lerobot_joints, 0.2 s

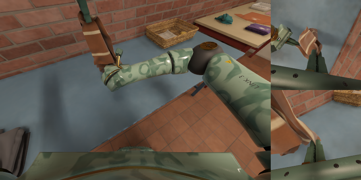R joints 96 -2 -105 96 56 -107 138, 560 89 152, 88 7 -47, 8 -100 0, 3. L joints 141 24 -113 77 150 -112 26, 570 178 372, 19 12 -97, 81 55 23, 3. Torso joints 274. Base. Head 0 56. Camera 164 0 497, 56 0 -83, 0 -100 0
{"right_j1.pos": 95.8, "right_j2.pos": -1.6, "right_j3.pos": -104.6, "right_j4.pos": 96.4, "right_j5.pos": 55.9, "right_j6.pos": -106.5, "right_j7.pos": 138.3, "right_grip.pos": 3, "left_j1.pos": 140.6, "left_j2.pos": 24.2, "left_j3.pos": -113.4, "left_j4.pos": 77.2, "left_j5.pos": 149.8, "left_j6.pos": -111.7, "left_j7.pos": 26.4, "left_grip.pos": 2, "t1.pos": 274.4, "forward.pos": 0.0, "left.pos": 0.0, "turn_left.pos": 0.0, "pan.pos": 0.1, "tilt.pos": 56.0}

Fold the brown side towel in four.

{"right_j1.pos": 96.5, "right_j2.pos": 0.9, "right_j3.pos": -102.9, "right_j4.pos": 101.2, "right_j5.pos": 59.9, "right_j6.pos": -108.8, "right_j7.pos": 138.0, "right_grip.pos": 4, "left_j1.pos": 138.5, "left_j2.pos": 23.9, "left_j3.pos": -111.1, "left_j4.pos": 75.8, "left_j5.pos": 149.4, "left_j6.pos": -113.3, "left_j7.pos": 19.7, "left_grip.pos": 0, "t1.pos": 274.5, "forward.pos": 0.0, "left.pos": 0.0, "turn_left.pos": 0.0, "pan.pos": 0.1, "tilt.pos": 56.0}
